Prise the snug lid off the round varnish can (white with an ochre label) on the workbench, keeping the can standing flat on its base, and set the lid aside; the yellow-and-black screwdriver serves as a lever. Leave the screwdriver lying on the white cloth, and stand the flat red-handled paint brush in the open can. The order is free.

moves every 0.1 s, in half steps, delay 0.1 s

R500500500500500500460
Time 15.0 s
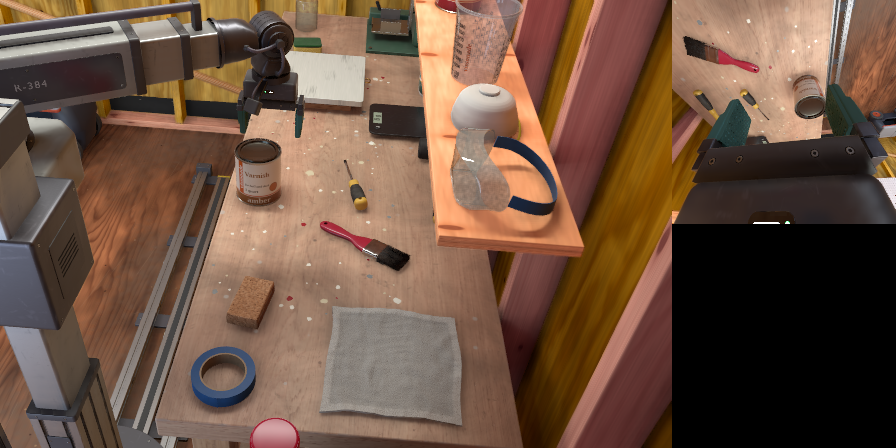C539 R479665521500600500400500507094e456616510

R508500511500498500460
R523500527500496500460
R542500546500496500500
R557500562497494500469
R564500572497492500500
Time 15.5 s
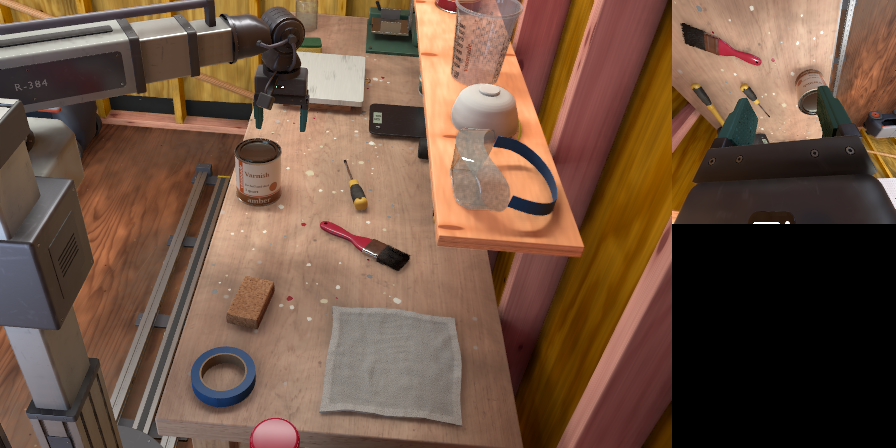C539 R485665528500600500400500504070e461616515

R564500574500492500500
R564500572500492500500
R566500573499490498500
R567500575499490498500
R566500573499492498500
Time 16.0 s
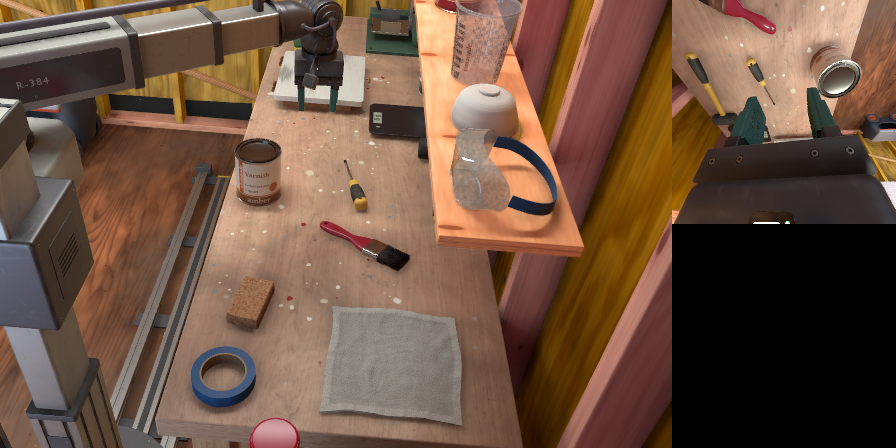C539 R502665548500600498400500496053e479616534

R564500572498492501500
R564500572498492501500
R564500572500492500500
R559500568499492498500
R547500555499494498500
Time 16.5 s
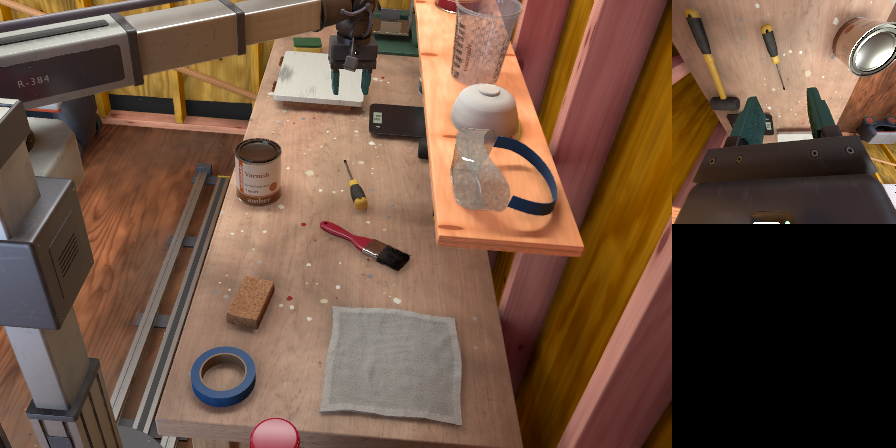C539 R520665567500600496401500489053e497616553

R535500539500496500500
R521500521
hold
R501500502
hold
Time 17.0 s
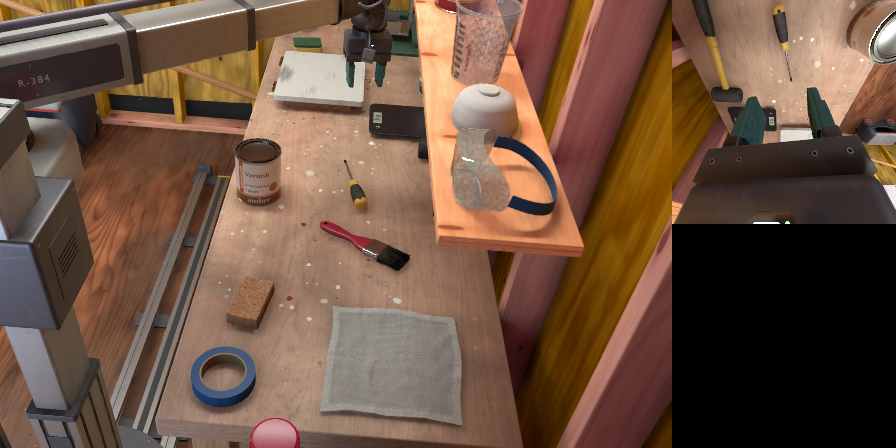C539 R526665574500600496401499486053e505616562

hold
R500502500
R500510500e498510501
R500520500e498520501
R500530500e498530501
R500538500e498538501
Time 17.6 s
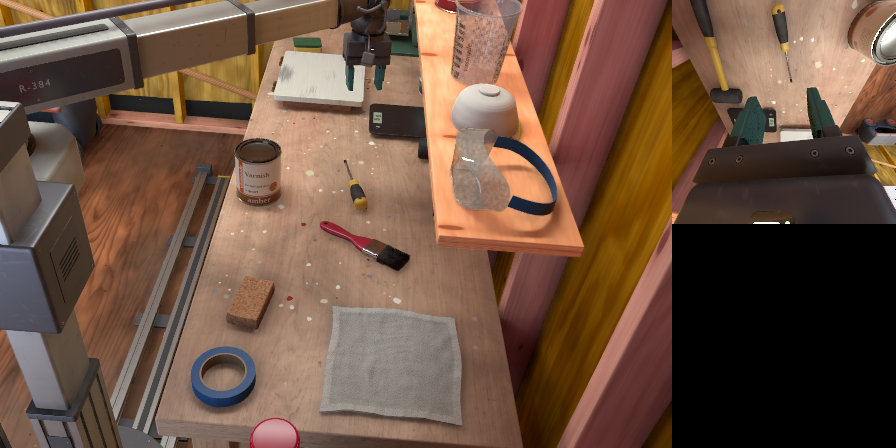C539 R526668574500600496401500486053e505618562

R500548500e498542501
R500556500e499546498
R500558500e499546498
R500558500e499546498
R500560500e500546500
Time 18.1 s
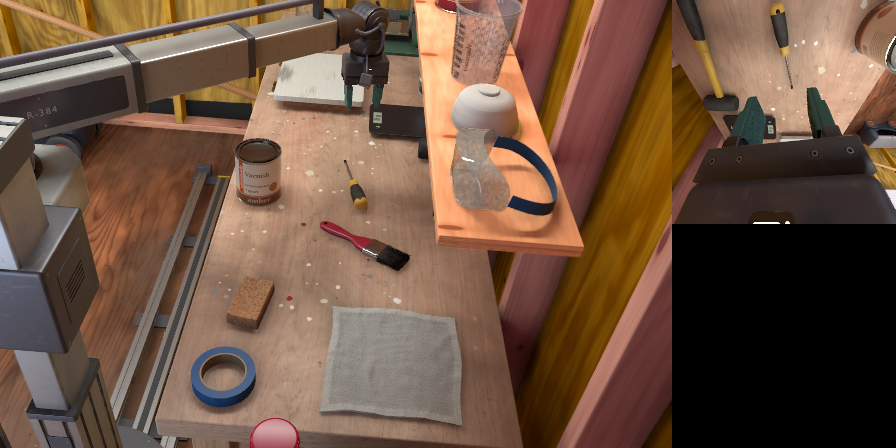C539 R526680574500600496401500486053e505630562

R500558500e498544501
R500558500e498546501
R500560500e500544500
R500560500e500544500
R500560500e500546500
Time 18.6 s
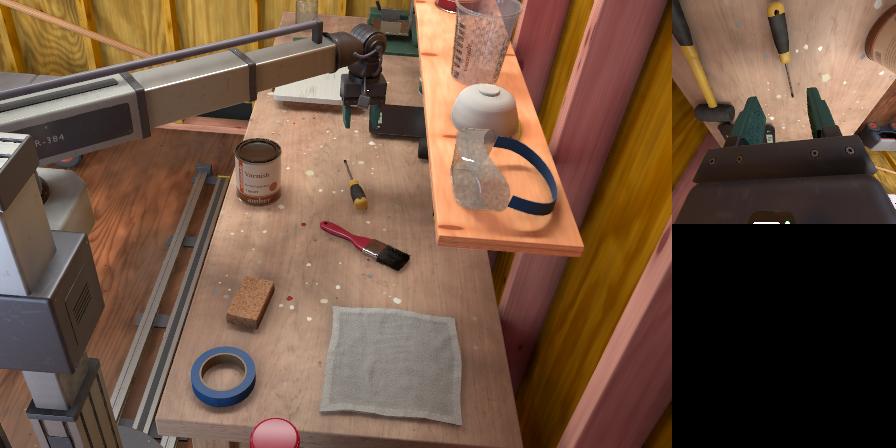C539 R526692574500600496401500486053e505642562

R500558500e500544500
R500558500e498544501
R500556500e498544501
R500558500e500544500
R500560500e500546500
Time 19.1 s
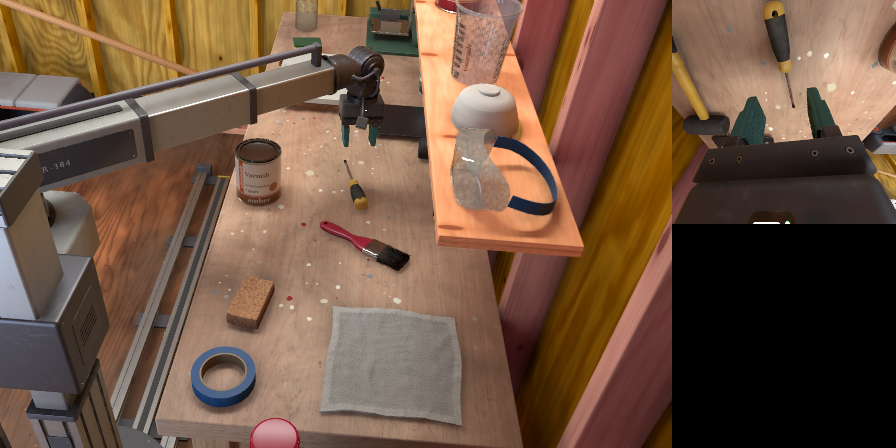C539 R526705574500600496401500486053e505655562

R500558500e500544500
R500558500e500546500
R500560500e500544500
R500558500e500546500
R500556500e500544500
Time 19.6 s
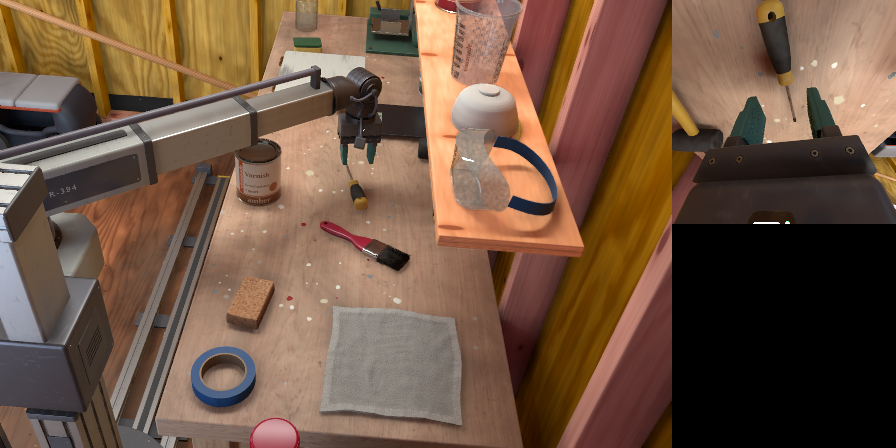C539 R526717574500600496401500486053e505667562

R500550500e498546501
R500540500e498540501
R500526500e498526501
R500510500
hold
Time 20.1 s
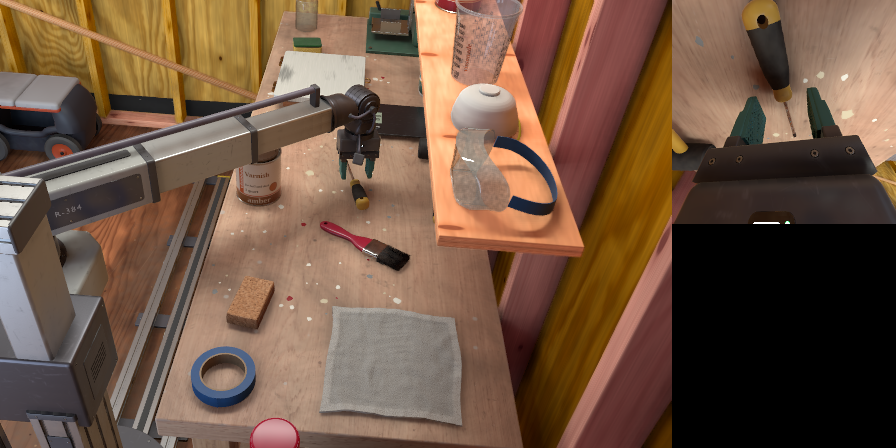C539 R526727574500600496401500486053e505678562

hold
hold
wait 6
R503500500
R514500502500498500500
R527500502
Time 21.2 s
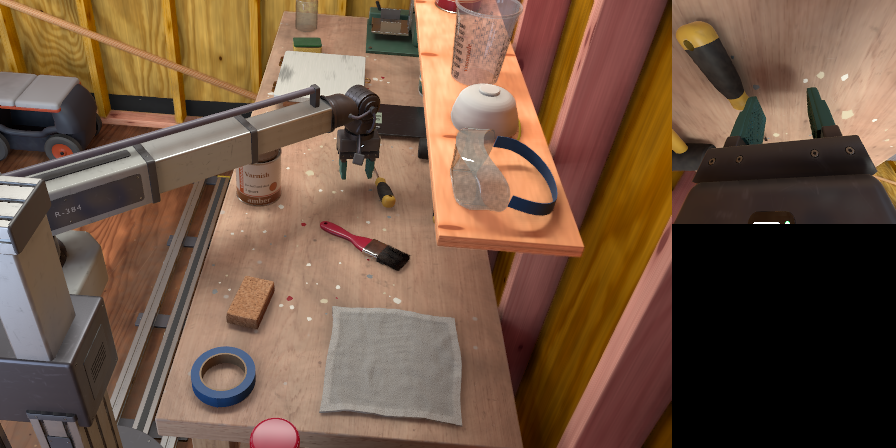C539 R526727574500600496401500486053e505678562

R542502506499498498500
R552500509499498498500
R553500507500496500500
R549500508
R538500507
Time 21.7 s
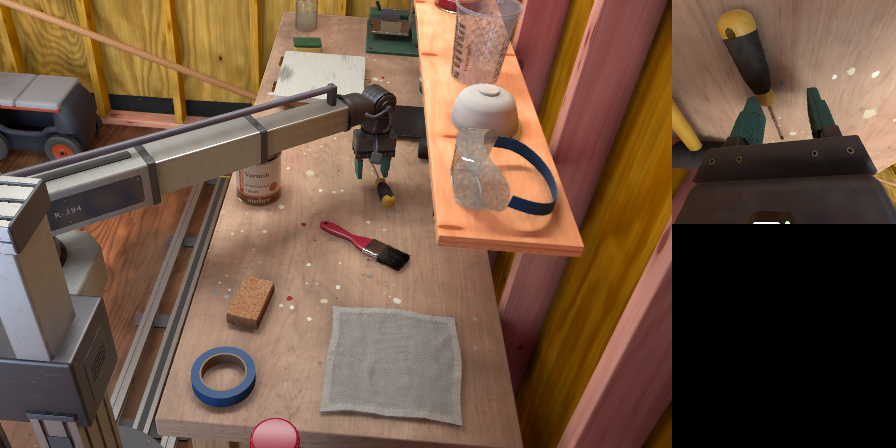C539 R537727576501600495401500484053e516678564

R526500505
R514500502
hold
hold
hold
hold
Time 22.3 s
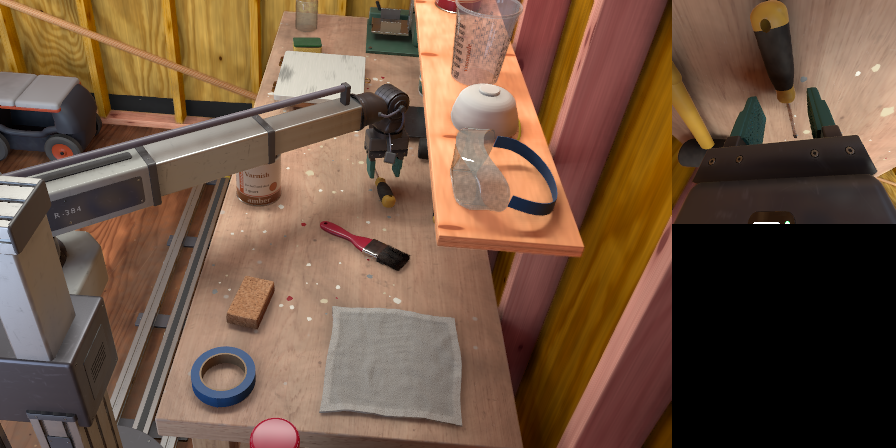C539 R543727577501600496401500483053e522678566

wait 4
R500510500e499510498
R500526500e499526498
R500542500e499540498
R500546500e499546498
R500540500e499540498
R500524500e499524498
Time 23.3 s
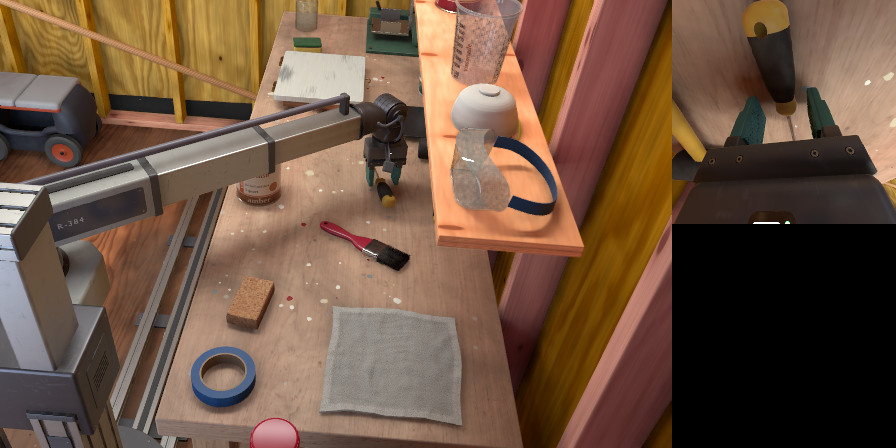C539 R543734577501600496401500483053e522685566

hold
hold
hold
hold
R500500500500498500495
hold
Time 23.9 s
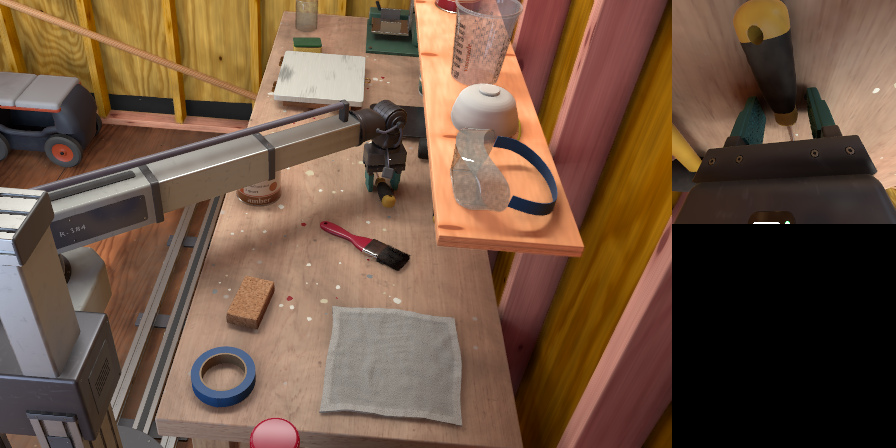C539 R543737577501600496401500483053e522688566

hold
hold
R500500500500500500495
hold
R502500499500500500495
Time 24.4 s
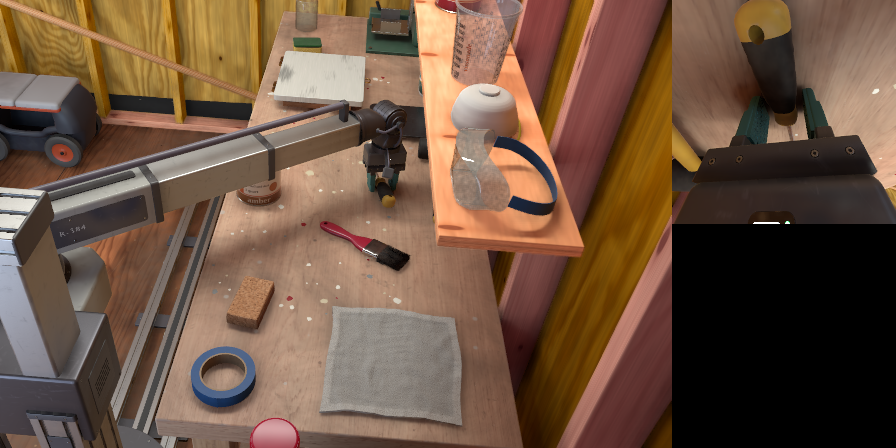C539 R543737577501600496402500482043e522688566

hold
R500500500500502500495
hold
R500500500500500500495
hold
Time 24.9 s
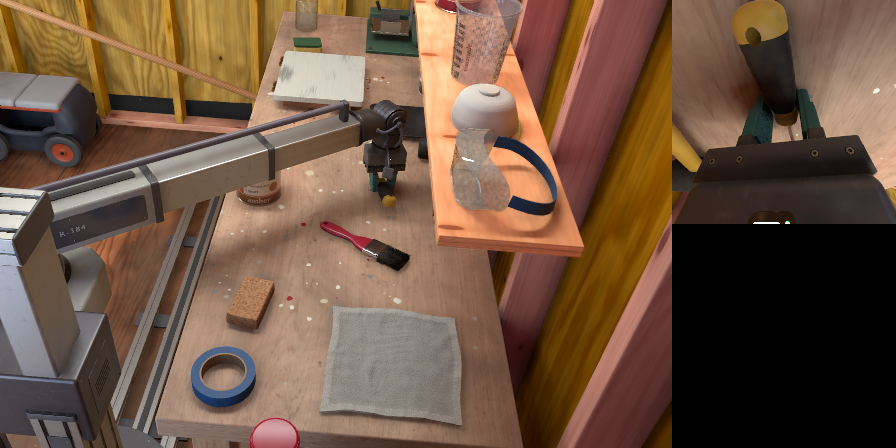C539 R543737577501600496401500483033e522688566

R500500500500500500495
hold
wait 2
R500496500
R500484500e497484500
R500468500e497468500
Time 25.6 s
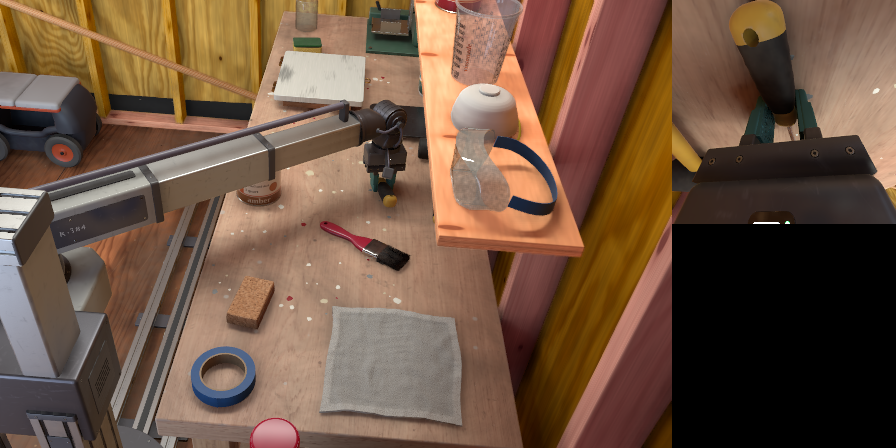C539 R543737577501600496401500483028e522688566

R500452500e497458500
R500442500e498454501
R500440500e497454500
R500442500e497456500
R500440500e497454500
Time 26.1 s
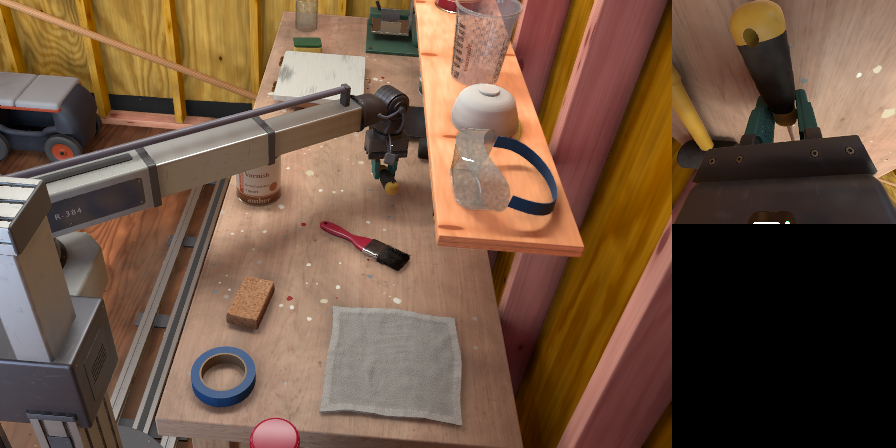C539 R543726577501600495401500483028e522678566

R500446500e497456500
R500458500e499458498
hold
R500494500
hold
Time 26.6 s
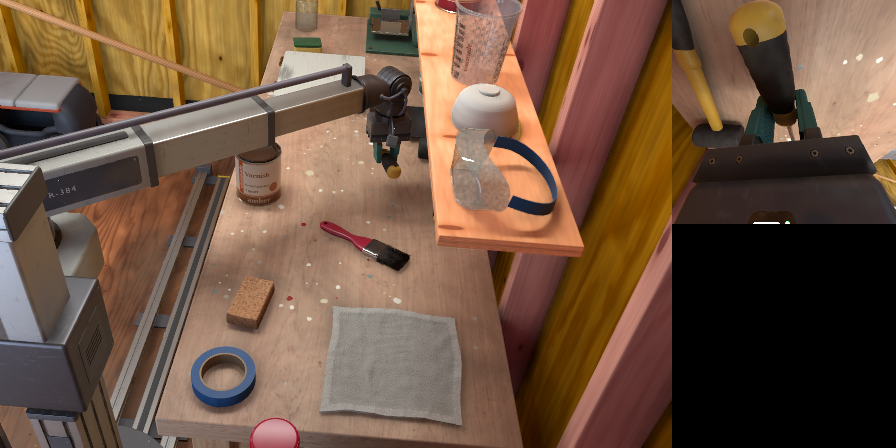C539 R543716577501600495401500483028e522667566

hold
R494500489494496495500
R490498477486492491500
R482494466478490487500
R480490460471488485500
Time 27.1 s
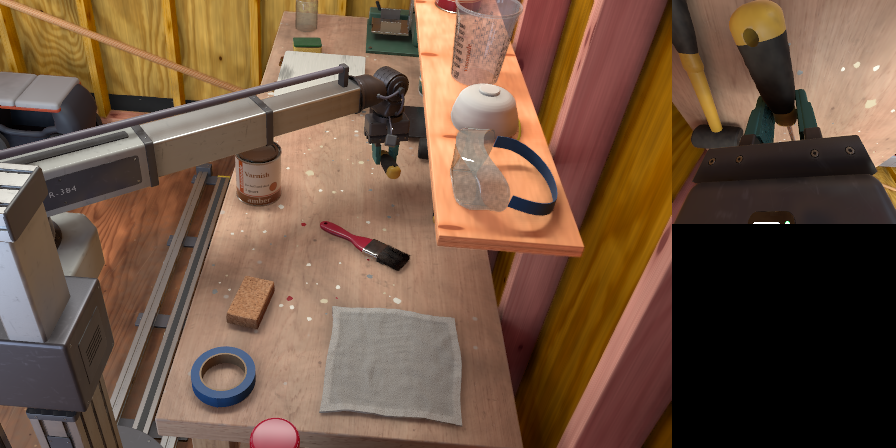C539 R542716575504599491402502480028e519667566

R479486459468488481500
R479482459468486481500
R478478461467486483500
R478474464467486483500
R477472467468486481500
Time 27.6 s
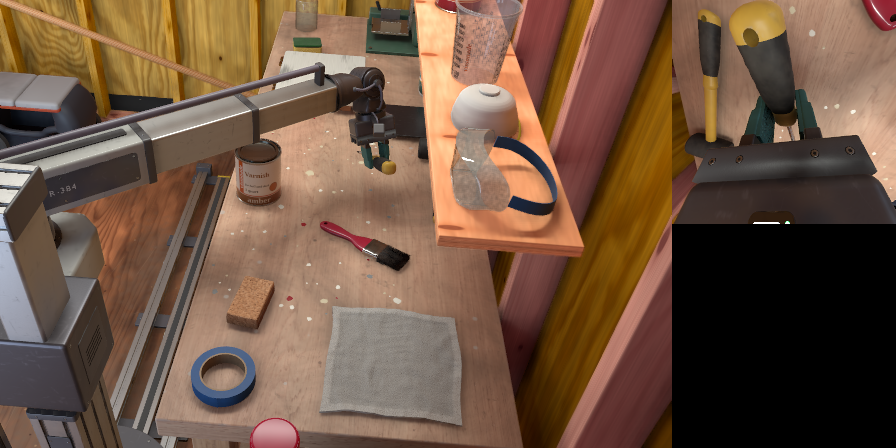C539 R537712564522591466406510467028e506667566

R476468468468486481500
R475464471470488483500
R476460475468488484500
R473458478467486483500
R471456482468486481500
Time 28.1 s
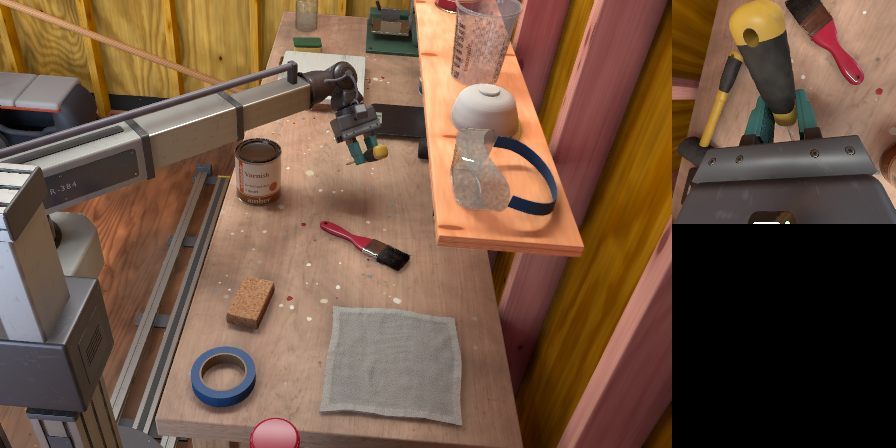C539 R531703556540574446413513453028e491667567

R469452486468488481500
R467450490470488483500
R464448492470486483500
R461446495470486483500
R456444501468486481500
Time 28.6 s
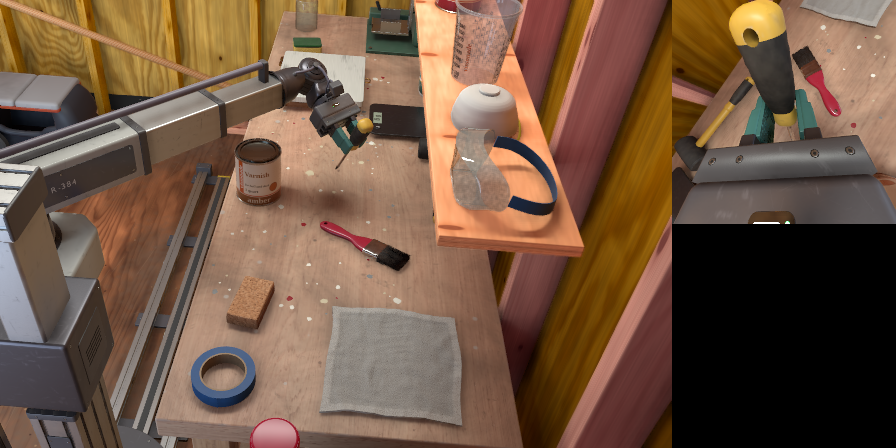C539 R522691552558549434422510439028e476667567

R451444505467486483500
R443442508467486483500
R436444511468488481500
R422454514476490485500
R409468516483492490500
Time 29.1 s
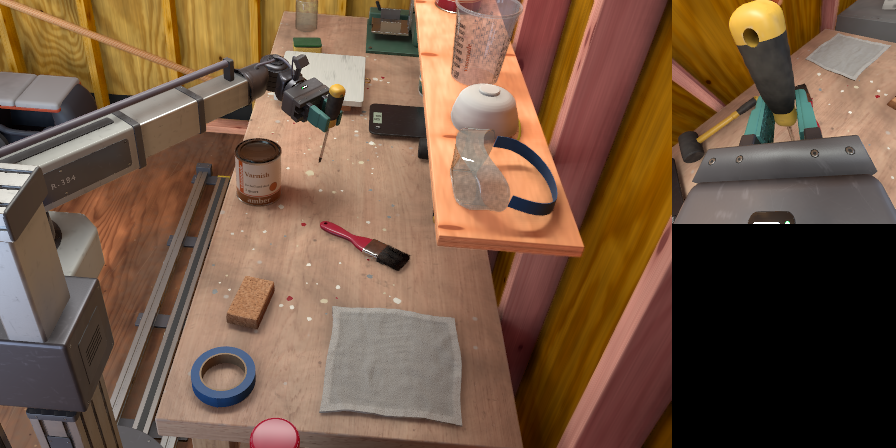C539 R508676554572519433431503428028e457667568

R405482514491496494500
R410494510
R430500508
R451502505
R475502504
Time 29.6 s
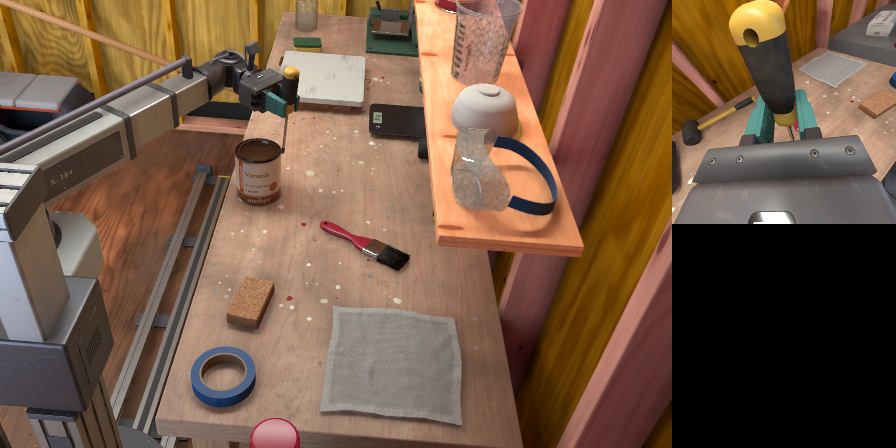C539 R486672557575510434434500425028e435667568

hold
hold
hold
hold
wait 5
R500508500e500510500
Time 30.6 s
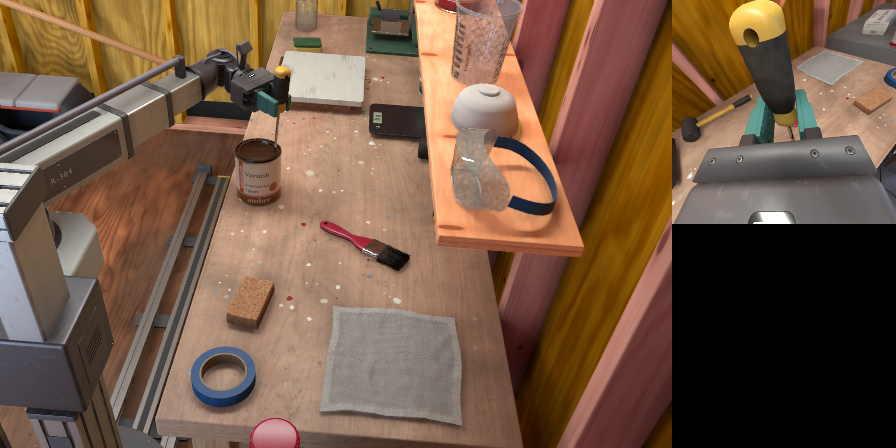C539 R483672557575510434434500425028e433667568

R500518500e500520500
R500524500e500524500
R500516500e500516500
hold
hold
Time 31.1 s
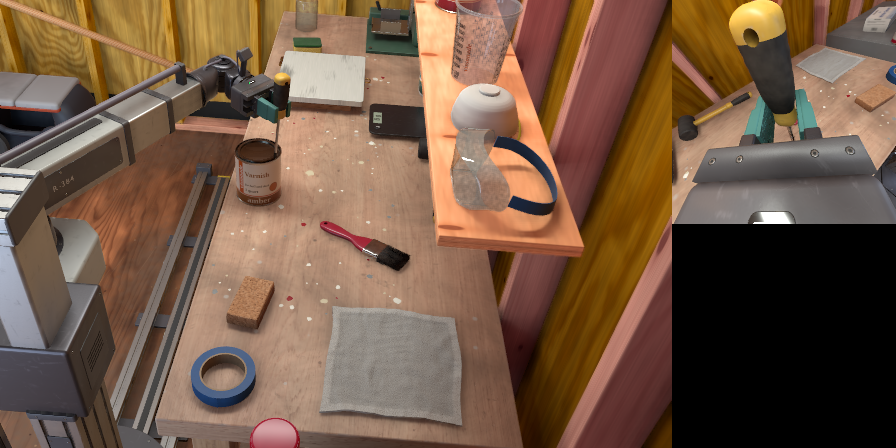C539 R483676557575510434434500425028e433671568

R498498501
R497498502499502498500
R495498504
R495500504
R496504501501500502500
R499506498502500503500
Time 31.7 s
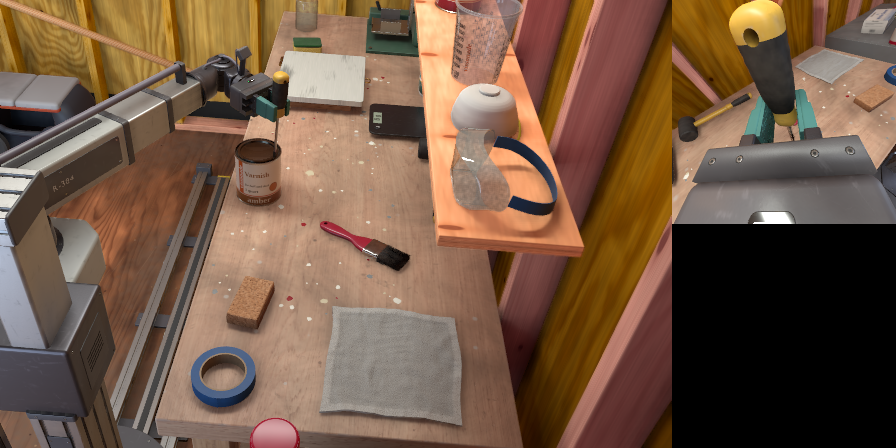C539 R482675558574509433433500426028e432671569

R502508499
R502510499501500504500
R501510502501500504500
R501510502502500503505
hold
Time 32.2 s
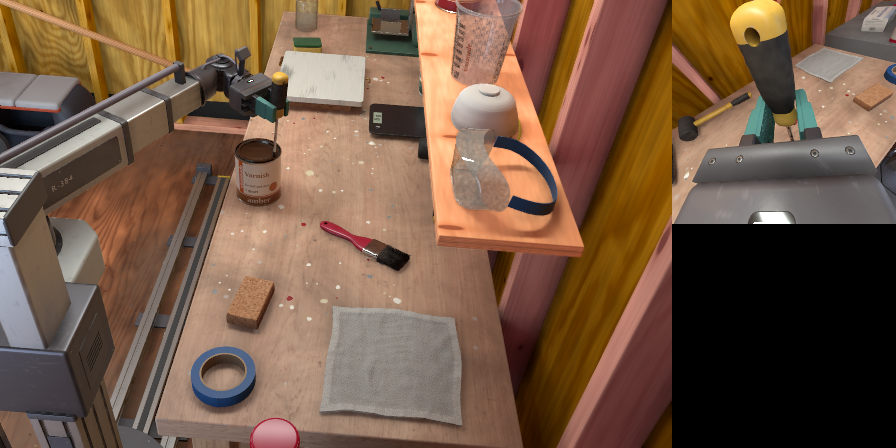C539 R481675557574510434433501426028e432671569

hold
hold
R502510503501500504500
hold
hold
R504510502
R507510500
R507510500
R507510500
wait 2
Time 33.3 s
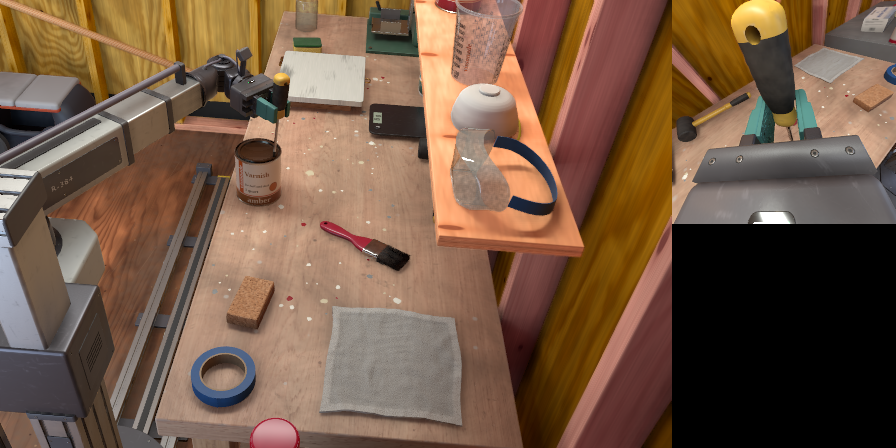C539 R482676557574510433433500426028e433671568

R504508505
hold
hold
R501502504
R501496504
R501494504
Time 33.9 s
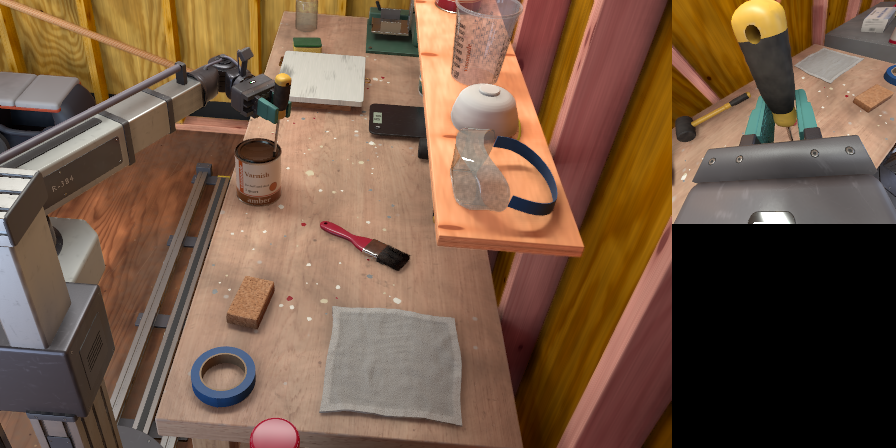C539 R483676557574511433433499426028e433671568

hold
hold
hold
hold
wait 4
R503498498
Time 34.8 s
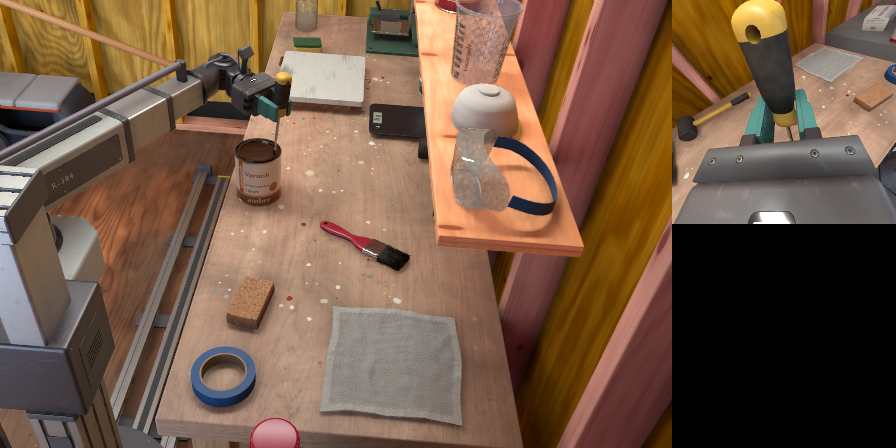C539 R483675557574511434433500426028e433669568

R505498496
R505500496
hold
R502500499
hold
hold
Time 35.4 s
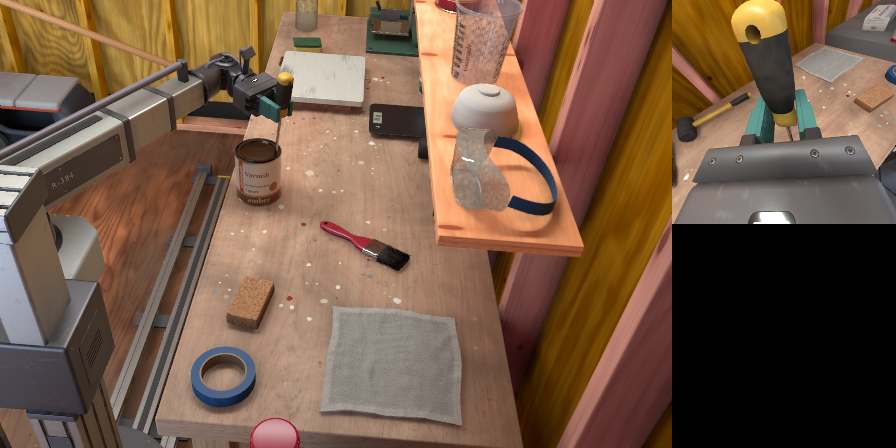C539 R484675556574512434433500426028e434669568

hold
R500504500
R500510500e500510500
R500514500e500514500
hold
hold
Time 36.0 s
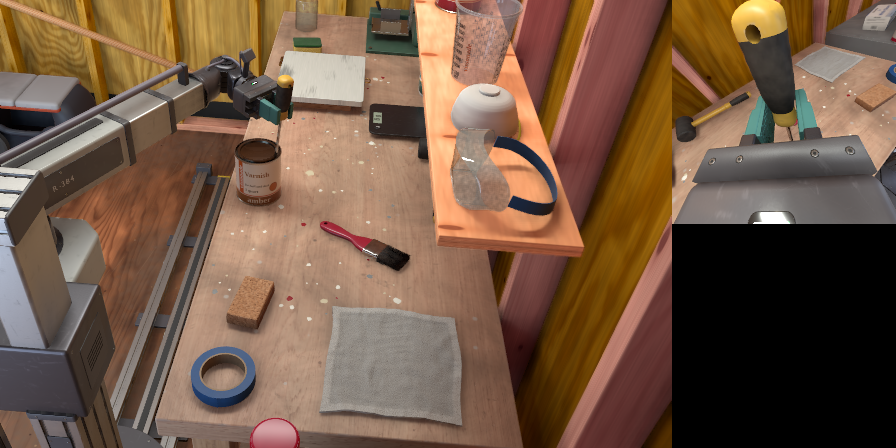C539 R484676556574511434433500426028e434671568

hold
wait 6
R498500504497500500500
R496494508496498498500
R496492508495492496500
R496492505498486497500
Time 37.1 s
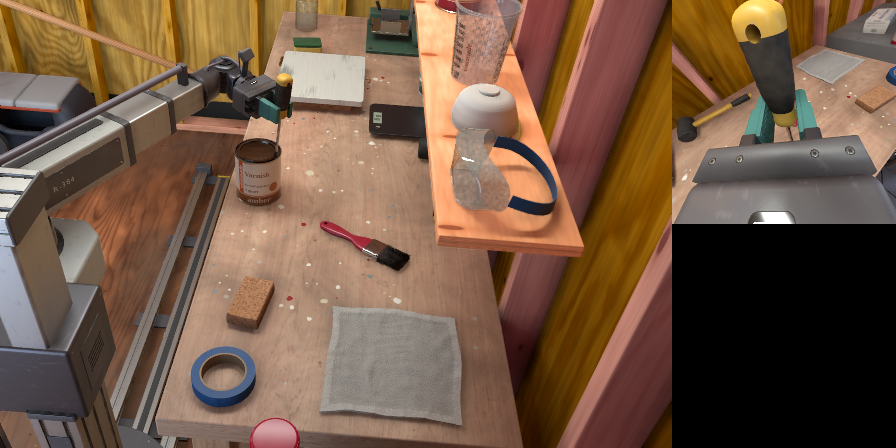C539 R483676557575509434434500425028e433671568

R499496506499478498500
R502498506499472498500
R502500506500472500500
R501500504500474500500
R502500503500480500500
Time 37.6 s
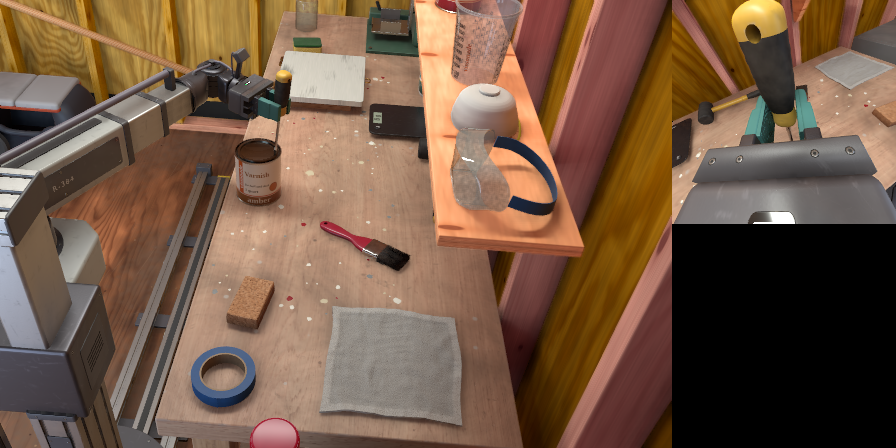C539 R483675559587508452451499413028e428671562

R501500502500488500500
R501500502500494500500
hold
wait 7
R502500499
hold
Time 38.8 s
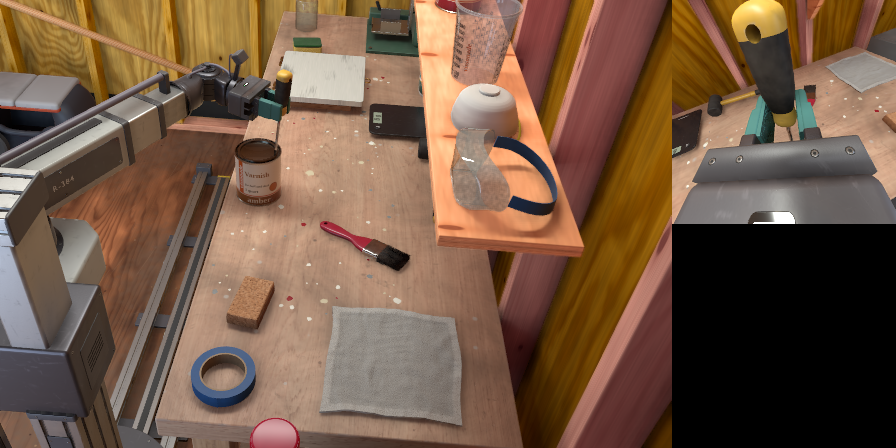C539 R484675559591508459459499409028e426671558

hold
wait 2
R500504500e499506498
R500506500e499508498
Re499506498
hold
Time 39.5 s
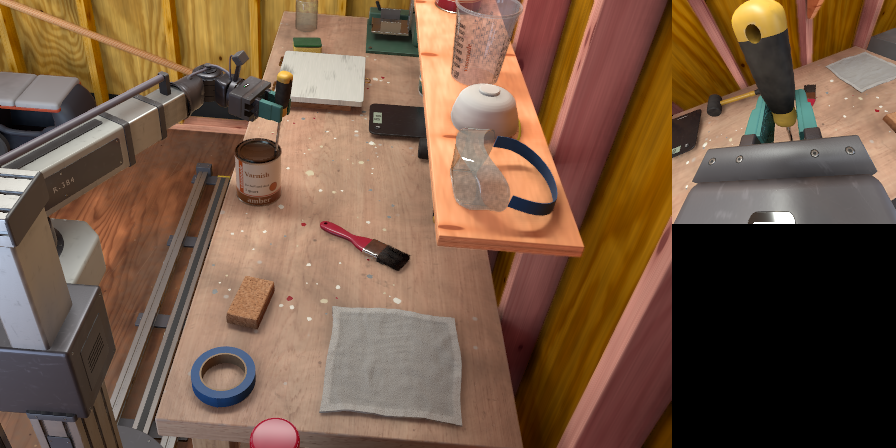C539 R484676559591508459459499409028e426672558

hold
R500502497
R500504497501500502500
R499504498
R497504502
R497504502501500502500
